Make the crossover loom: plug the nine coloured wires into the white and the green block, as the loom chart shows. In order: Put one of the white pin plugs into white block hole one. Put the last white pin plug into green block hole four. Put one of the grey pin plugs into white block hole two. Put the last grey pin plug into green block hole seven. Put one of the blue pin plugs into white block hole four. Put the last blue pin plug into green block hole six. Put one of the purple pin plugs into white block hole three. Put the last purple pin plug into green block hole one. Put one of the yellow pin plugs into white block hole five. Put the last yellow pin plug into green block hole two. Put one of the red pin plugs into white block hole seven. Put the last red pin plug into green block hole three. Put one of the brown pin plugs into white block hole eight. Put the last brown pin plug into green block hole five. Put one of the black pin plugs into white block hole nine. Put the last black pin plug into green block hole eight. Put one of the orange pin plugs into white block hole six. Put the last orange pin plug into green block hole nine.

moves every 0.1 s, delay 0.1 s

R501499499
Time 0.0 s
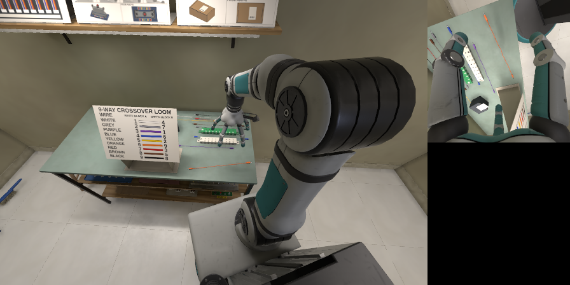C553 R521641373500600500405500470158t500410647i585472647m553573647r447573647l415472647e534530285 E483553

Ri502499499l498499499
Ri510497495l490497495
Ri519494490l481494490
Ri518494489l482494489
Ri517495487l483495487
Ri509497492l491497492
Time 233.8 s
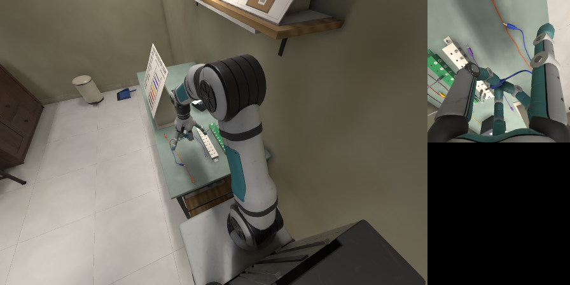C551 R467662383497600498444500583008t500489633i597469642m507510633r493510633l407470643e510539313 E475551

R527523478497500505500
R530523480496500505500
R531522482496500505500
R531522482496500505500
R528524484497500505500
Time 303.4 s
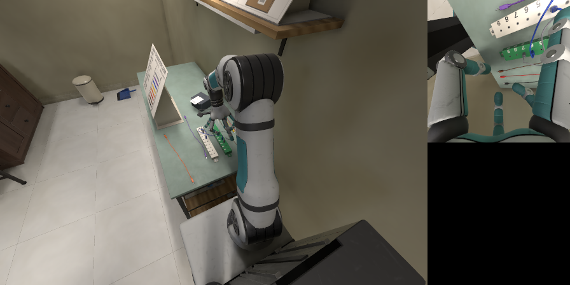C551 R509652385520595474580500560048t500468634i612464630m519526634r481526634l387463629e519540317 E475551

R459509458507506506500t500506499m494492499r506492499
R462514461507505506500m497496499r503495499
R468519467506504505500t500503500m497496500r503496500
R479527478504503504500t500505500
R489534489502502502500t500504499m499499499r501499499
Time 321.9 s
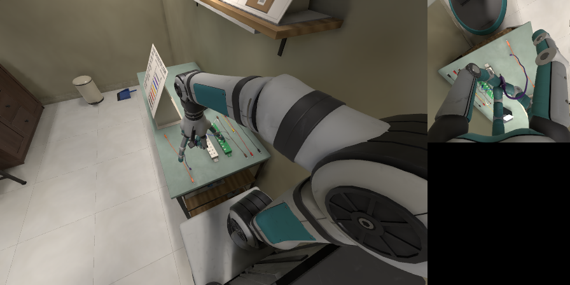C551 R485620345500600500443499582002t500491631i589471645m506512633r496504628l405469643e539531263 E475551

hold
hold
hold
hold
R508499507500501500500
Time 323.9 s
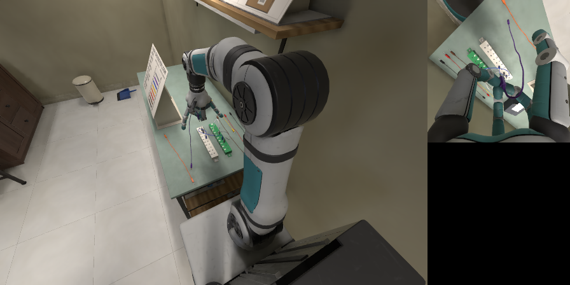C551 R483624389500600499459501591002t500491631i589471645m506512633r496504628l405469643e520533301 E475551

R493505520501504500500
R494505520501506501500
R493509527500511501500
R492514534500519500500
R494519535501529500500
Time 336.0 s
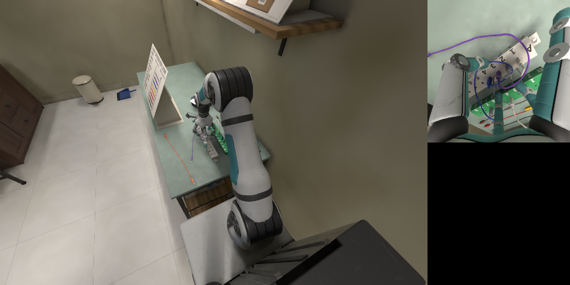C551 R486680414500600500593500538073t500457646i613463629m526537646r473537647l388464629e511555337 E475551

R501496500
R501496499
R501496499
R500496499
R500496500
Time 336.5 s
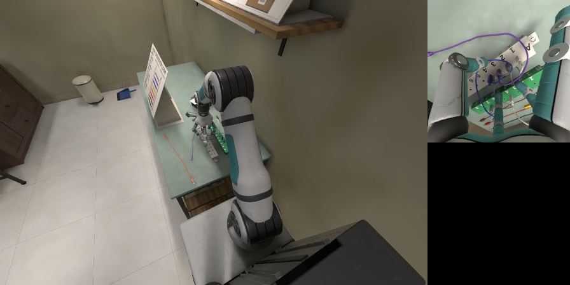C551 R486678414500600500593500538073t500455646i613463629m526536647r474536647l387464629e511555336 E475551

R501496500
R501494501502500501500
R499491504506500503500
R497489508511500505500
R497488510513500505500
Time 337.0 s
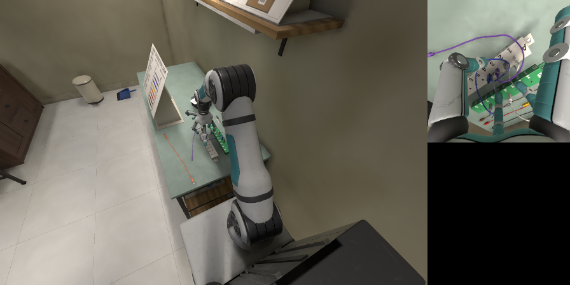C551 R486675416497600506593500538073t500455646i613463629m526536647r474536647l387464629e513551332 E475551

R497488510513500505500
R497488510513500505500
R497488509513500505500
R497488509512500505500
R497486508511500505500
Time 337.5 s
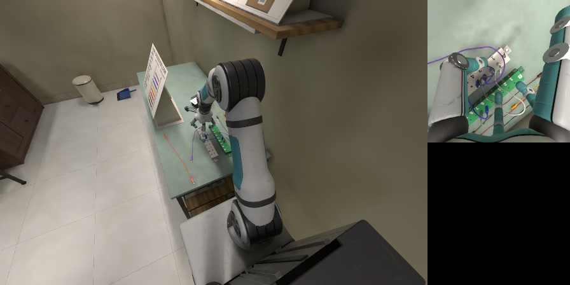C551 R483668422488594531593500538073t500455646i613463629m526536647r474536647l387464629e515546326 E475551

R499480505507500503500
R500474502503500501500
R500471500
R501471499
R501474499
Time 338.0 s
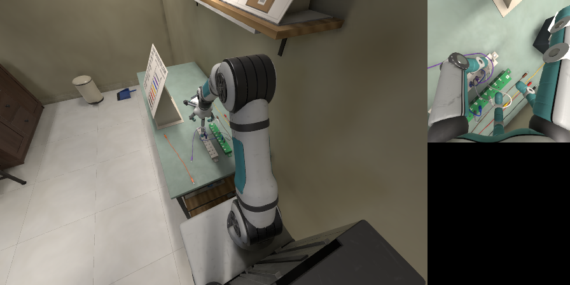C551 R482655425484591539593500538073t500455646i613463629m526536647r474536647l387464629e517541319 E475551

R501479500
R501488500
hold
hold
R498504490498502500500t500503498m499498498r501499499
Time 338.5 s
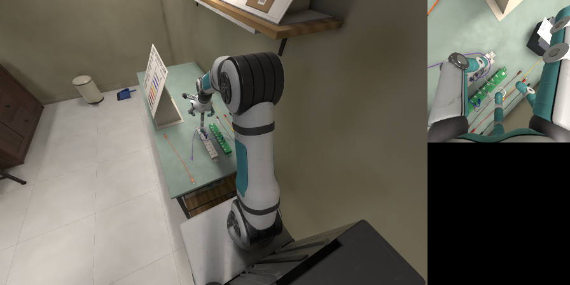C551 R482648425484591539593500538073t500455646i613463629m526536647r474536647l387464629e518540317 E475551

R495509478496505499500t500507494m497495494r503496495
R492514466493507498500t500509490m495493490r505493490
R490518457491509497500t500510489m494492488r506492488
R488522452490510497500t500510493m494492492r506492491
R488523451489510497500t500508497m494492496r506492496
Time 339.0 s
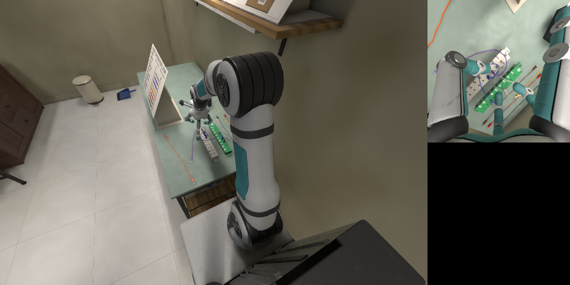C551 R478656408492595529597500526050t500467634i613463629m520527635r480527635l387464629e515538312 E475551

R488523450488511498500t500505499m494492499r506492499
R488522450488511499500m497495499r503495499
R489523451489510499500t500503499m497496499r503496499
R489524452489510499500t500505500m498498500
R491524459490509500500t500504499i499500501m499499499r501499499
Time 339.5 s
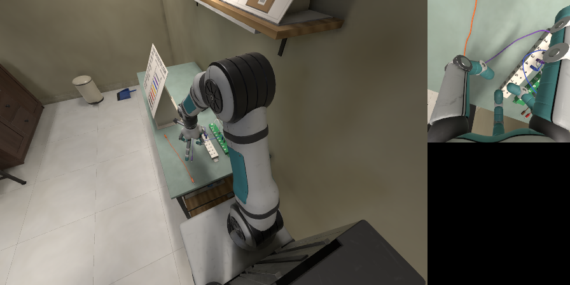C551 R471670380500600510600500505031t500475633i613463629m513518632r486519632l387464629e510538310 E475551

R493523468492507500500t500507496i497501503m497496497r503496497l504501504
R497521482495504501500t500499500i499500500m500499500r500500501l500499500
R500517494498501501500t500502499i499500501m498497499r502498499l502500502
R501509499t500498502i502500498m501501502r499501502l499500499
R501502500i504499496l499500499
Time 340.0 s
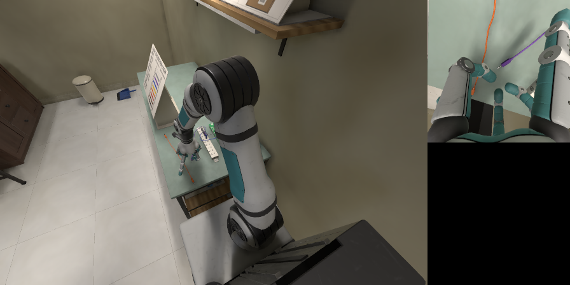C551 R469681368500600500600500497023t500480631i610464632m511515631r488516632l389464630e506541314 E475551

Ri503499497
Ri503499497l498499498
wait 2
R501509508l499500499
R501520516500499500500
R502525515
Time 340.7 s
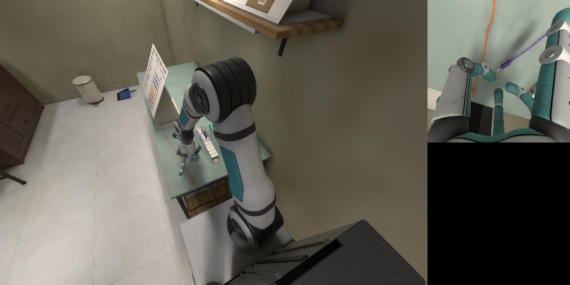C551 R468685371500600500600500497026t500479632i611464631m512516633r487517633l388464630e503544319 E475551

R502524510500499500500
R501518504l498499498
R501512500
R501505500
R501501500
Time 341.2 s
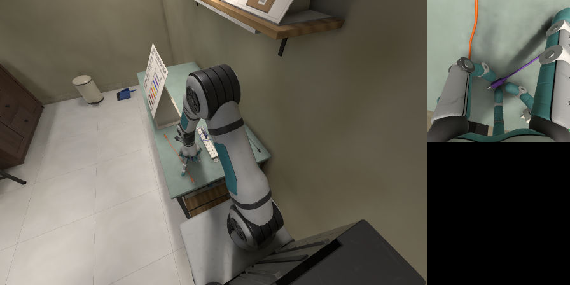C551 R469695375500600499600500498026t500479632i611464631m512516632r487517632l388463629e500550325 E475551

Rt500503500i502499498m498497500r502497500
Rt500505500m497496500r503496500
hold
Rt500504500m497496500r503497500
Rt500504501m497497501r503497501
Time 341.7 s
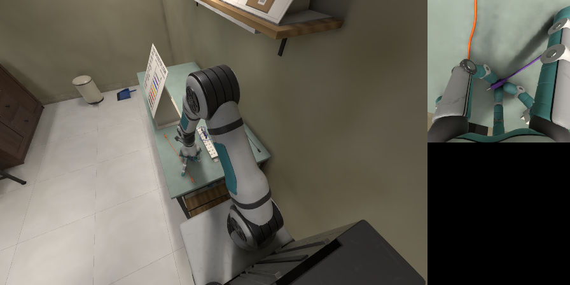C551 R468695375500600500600500498016t500483632i613463629m509513632r490513632l387463629e500550325 E475551

Rt500504501m497497501r503497501
Rt500504500m497496500r503496500
Rt500501500m497496500r503496500
Rt500501499m500499499r501499499
Rt500503498i498501502m499498498r501499498l503501502
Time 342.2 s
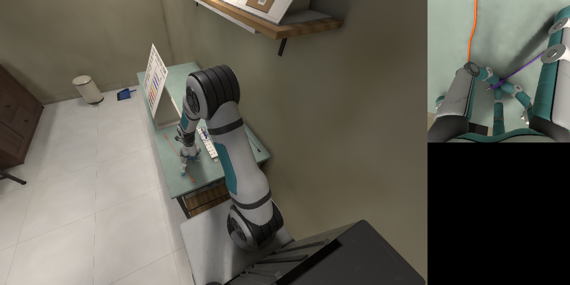C551 R468695375500600500600500498008t500487633i613463629m506509633r493509633l387463629e500550325 E475551

Ri495502504l505502505
Ri494502505l506502505
Ri495501504r502498499l504501503
hold
Ri497501502l506502504
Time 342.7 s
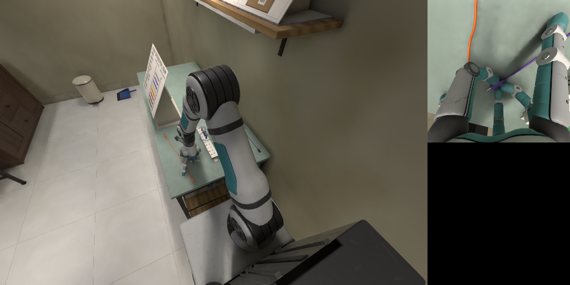C551 R468695375500600500600500498008t500488632i607465634m507509633r493510633l392465634e500550325 E475551

R502494498t500503498i497501503m498497498r502497498l506502505
R502482498l506502505
R501468499i498501501l506502504
R501457499500499500500l503501502
R503453499501493500500i497501502l502501501
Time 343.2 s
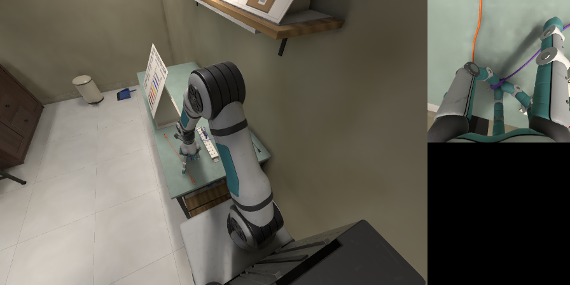C551 R469685375500600500600500498008t500488632i602467638m507509633r493510633l400468640e505543317 E475551

R507455498501483500500i495502503l503501502
R510466497502472500500i494502504
R513482496503463501500
R515494495503459501500i496501502l502501501
R515498496503459502500
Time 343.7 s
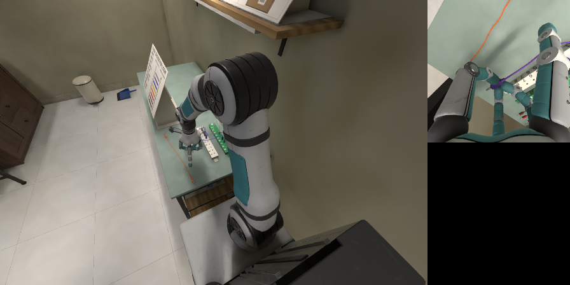C551 R473668374498600504589500546008t500488632i596469642m507509633r493510633l403469642e513536306 E475551

R514499496502460503500
R514499496502461503500i499500500l502500501
R514499495502462503500
R514499496501463503500
R513500496501463503500
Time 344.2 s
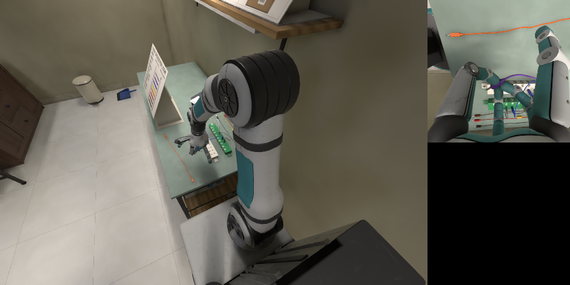C551 R480667371489599503533501594008t500488632i593470643m507509633r493510633l406469643e518534303 E475551

R513500496501462503500
R513499496500461503500
R513506496499462503500
R513516497499463503500
R510527497499472502500
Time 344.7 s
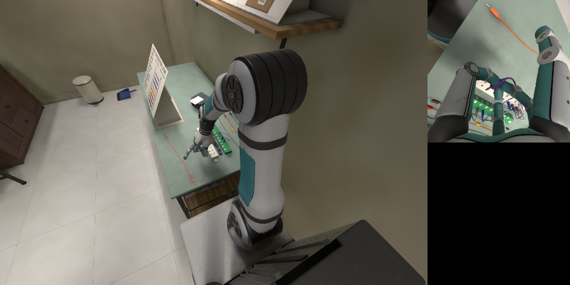C551 R486670369484598493462500593008t500488632i593469643m506510633r493510633l406469643e520536308 E475551

R505535498499486501500
R502534499500495500500
R501526499
R501514499
R501505499
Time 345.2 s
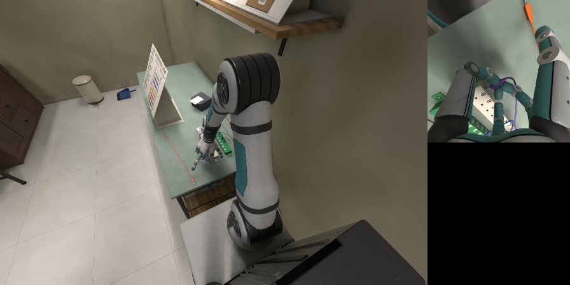C551 R488686368485598489444501583008t500488632i593469643m507509633r493510633l406469643e516542319 E475551

R501500499
hold
hold
R501500500
R502505501500500501500i501500500r502498498
R503510502i503499499m499498498l498500499
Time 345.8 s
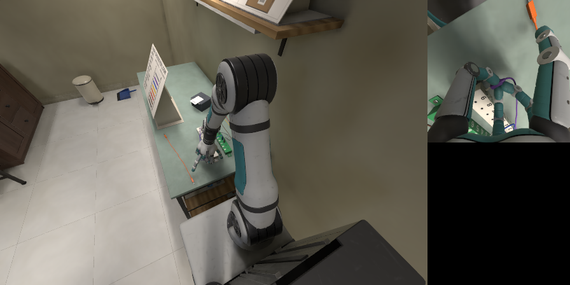C551 R488687369485598489444500583008t500488632i593469643m507509633r493510633l406469643e516542321 E475551

R504508503t500502499i504499498l496499498
R505506502i504499497m499498499r501499499l495500497
R506504503501500500500i505499497l493500496
R506501502502500499500i505498497l494500496
R504497501503499496500
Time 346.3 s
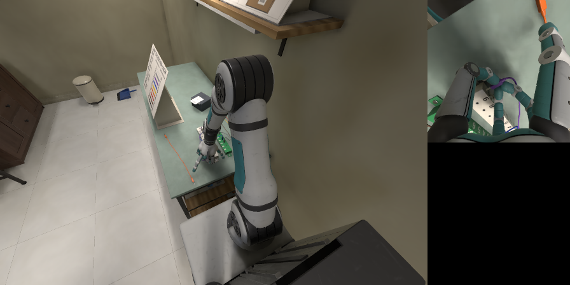C551 R490690370488599491444501583008t500488633i600468639m507510633r493510633l401467640e516543322 E475551

R504493501505500492500i503499498l496499498
R505492502507500491500l497499498
R505493502507500491500
R505494502507500490500i502500499l497499497
R506495503507500490500
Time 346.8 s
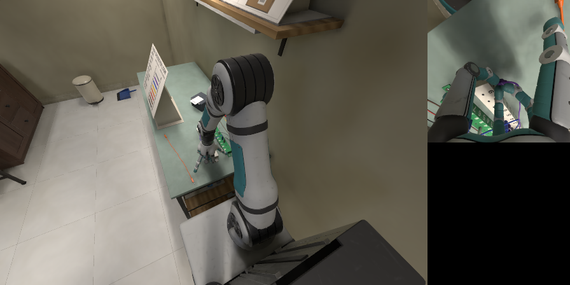C551 R493687372503600502444500583008t500488632i604466637m507509633r493510633l398467639e513540316 E475551

R506497503507500490500
R507498503507500490500i501499499l494498495
R506498502506500491500
R506498502505500492500
R504499501503500495500
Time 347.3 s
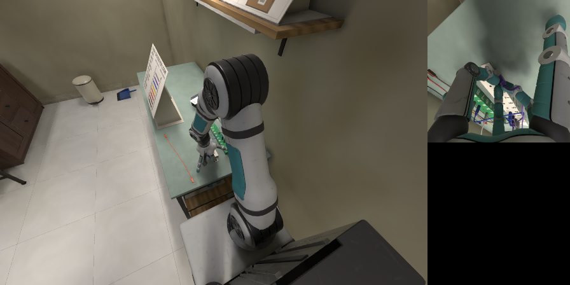C551 R496685374521597514444500583007t500488632i606466635m507509633r493509632l395466636e510541315 E475551

hold
hold
hold
Rt500502501i507498494m497498500r502498500l493497493
Rt500504501m496496500r503497500
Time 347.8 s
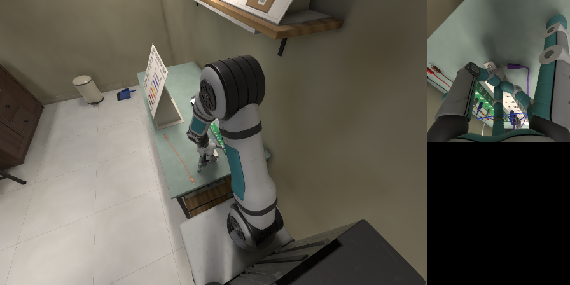C551 R497685374524596516444501583005t500490631i606465635m507508633r493509632l395466636e509541315 E475551

Rt500504501m496496501r503497500l493498494
Rt500504500m496496501r504496501
R501497500t500498500m500502498r501501499
R498488500500501501500t500494499m502505497r499504498
R494480500499502503500t500491499m504508499r497507498
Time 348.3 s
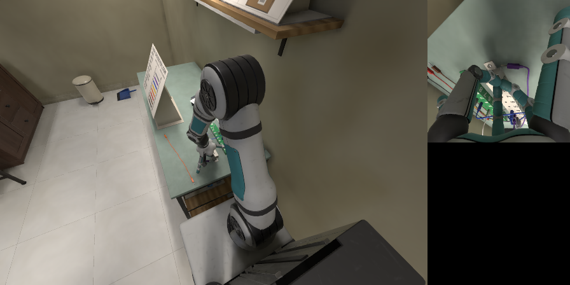C551 R497684374524596516444501583001t500492633i613463629m506506634r493507634l388464630e510540313 E475551

R482485500496505507500t500489500m505509499r496509499
R471495502494509510500t500491500m505507499r496508500
R465500503493510511500t500495500
R464501502493510513500
R465501501494510514500
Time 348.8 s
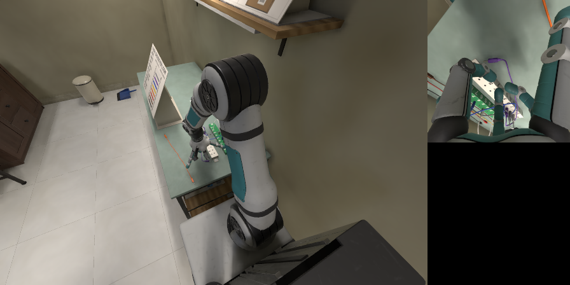C551 R482680375510599505456500590025t500479633i613463629m512516632r488517632l387464629e509541315 E475551

R466502502495510514500
R467502502495510513500
R469502501496510512500
R478505501498507510500
R489508500499504506500
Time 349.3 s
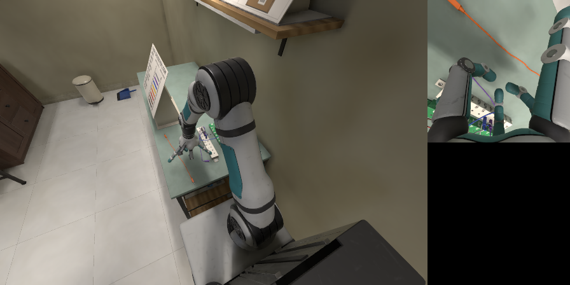C551 R463681375487599496474500596026t500479632i613463629m512517632r488517632l387464629e506544319 E475551

R496510500
R499512499
R501513499500500501500
R501512499
R501508494
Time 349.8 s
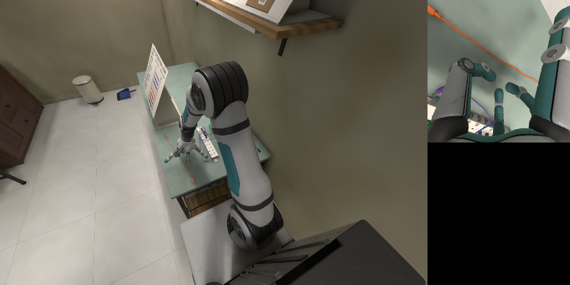C551 R461688376483598496476500597026t500479632i613463629m512517632r488517632l387464629e503547323 E475551

R501503489
R501501486
R500500484l499499499
R500499485l500499500
R500499484
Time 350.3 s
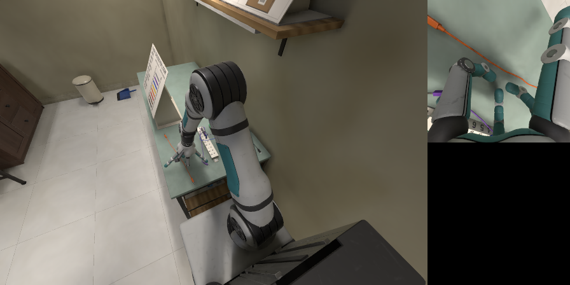C551 R460690369483598496476500597026t500479632i613463629m512517632r488517632l387463629e503546320 E475551

R500498484
R500496486
R501487491
R503477497
R509475499500503499500
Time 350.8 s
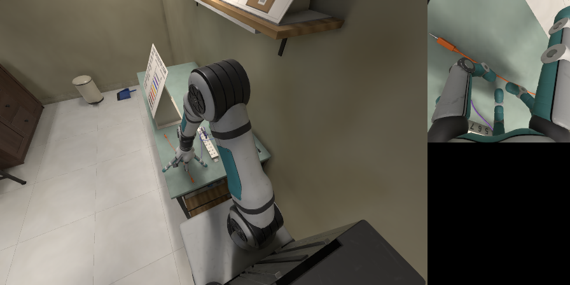C551 R460686363483598496476500597026t500479632i613463629m512517632r488517632l387463629e505541314 E475551

R517479498500507498500
R529489496500511496500
R539498495500515495500
R543502495500518494500
R544503495500518493500
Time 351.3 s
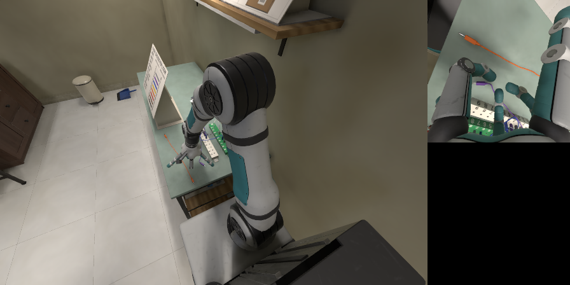C551 R474680361489599499496500600026t500479632i613463629m512517632r488517632l387463629e513536307 E475551

R543503495500517494500
R541502495500516494500
R533502496499513495500
R522501497499509496500
R511500499
